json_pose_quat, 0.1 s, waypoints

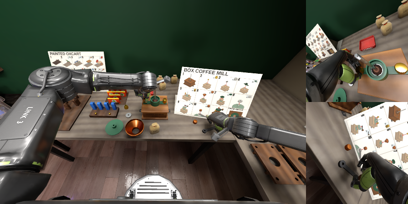R 409 -350 30, 10 -30 -95, 94 33 0, 16, tips 18 25 107, 17 68 108, 6 44 74, -10 40 66, -21 39 60. L 545 50 118, 0 0 -100, -90 -43 0, 16, tips 14 -30 124, 24 -62 125, 6 -61 125, -10 -41 59, -21 -39 53. Base. Head 0 47. Camera 102 -1 559, 69 0 -73, 0 -100 0
{"right": {"position": [0.409, -0.350, 0.030], "rotation": [0.132, 0.571, 0.805, -0.095], "gripper": 0.016, "thumb": [0.018, 0.025, 0.107], "index": [0.017, 0.068, 0.108], "middle": [0.006, 0.044, 0.074], "ring": [-0.010, 0.040, 0.066], "little": [-0.021, 0.039, 0.060]}, "left": {"position": [0.545, 0.050, 0.118], "rotation": [0.001, 0.845, -0.534, 0.000], "gripper": 0.016, "thumb": [0.014, -0.030, 0.124], "index": [0.024, -0.062, 0.125], "middle": [0.006, -0.061, 0.125], "ring": [-0.010, -0.041, 0.059], "little": [-0.021, -0.039, 0.053]}, "base": [0.000, 0.000, 0.000], "head": [0.004, 0.813]}

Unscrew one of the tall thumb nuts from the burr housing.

{"right": {"position": [0.409, -0.349, 0.029], "rotation": [0.131, 0.577, 0.801, -0.094], "thumb": [0.017, 0.026, 0.107]}, "left": {"position": [0.546, 0.049, 0.120], "rotation": [-0.001, 0.907, -0.421, 0.001], "gripper": 0.001, "thumb": [0.017, -0.047, 0.119], "index": [0.023, -0.055, 0.123], "middle": [0.006, -0.053, 0.122], "ring": [-0.010, -0.041, 0.057], "little": [-0.021, -0.040, 0.052]}, "head": [-0.002, 0.811]}
